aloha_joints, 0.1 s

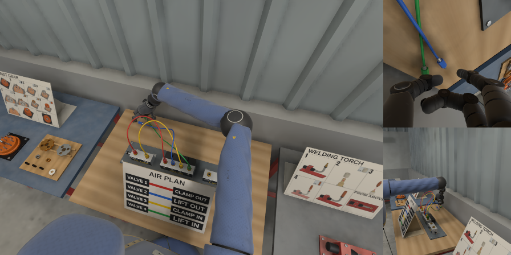R joints 91 -5 -104 70 -44 17 29, 778 434 66, -9 56 -82, -78 47 41, 0, tips 0 -20 168, 15 31 178, -15 -25 119. Torso joints 714. Base. Camera 195 -134 1063, 52 19 -84, 33 -94 -1
[1.584, -0.082, -1.815, 1.229, -0.760, 0.302, 0.505, 0.00, 0.000, -0.020, 0.168, 0.015, 0.031, 0.178, -0.015, -0.025, 0.119, 0.714, 0.000, 0.000, 0.000]

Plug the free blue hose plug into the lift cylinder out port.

[1.578, -0.079, -1.813, 1.235, -0.758, 0.284, 0.519, 0.00, 0.000, -0.020, 0.168, 0.015, 0.031, 0.179, -0.015, -0.025, 0.119, 0.714, 0.000, 0.000, 0.000]
